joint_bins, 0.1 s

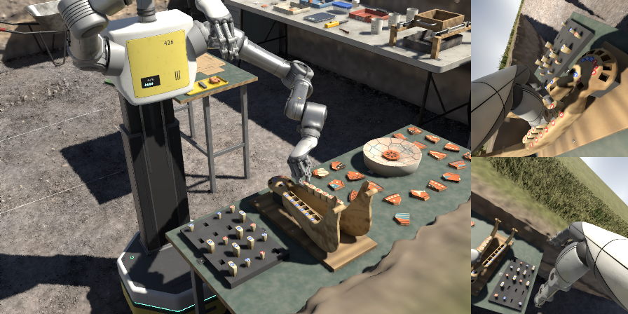R joints 117 38 -62 89 -96 101 -105, 529 56 604, 0 0 -100, 100 0 0, 104, tips 9 -10 133, 25 112 135, 7 113 135, -11 113 131. L joints 18 57 -29 113 69 -50 -50, 604 298 107, 41 4 -91, -19 98 -5, 3, tips 16 -37 134, 17 -64 135, 7 -48 68, -11 -47 60. Torso joints 810. Base. Camera 1727 -537 1055, -76 39 -52, 48 88 -5

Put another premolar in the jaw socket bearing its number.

128 128 128 128 128 128 128 255 128 128 128 128 128 128 128 128 128 128 128 128 128 128 128 128 128 128 128 13 128 128 128 128 127 128 128 128 128 128 128 128 128 128 128 128
